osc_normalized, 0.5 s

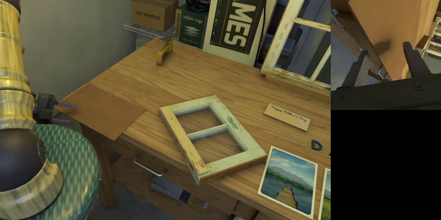R 105 383 5, 86 14 -49, 40 41 82, 55. Camera 253 -325 632, 21 71 -67, 97 -24 5

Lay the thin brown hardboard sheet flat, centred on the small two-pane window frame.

[0.150, 0.041, 0.214, 0.000, 0.000, 0.002, 0.01]
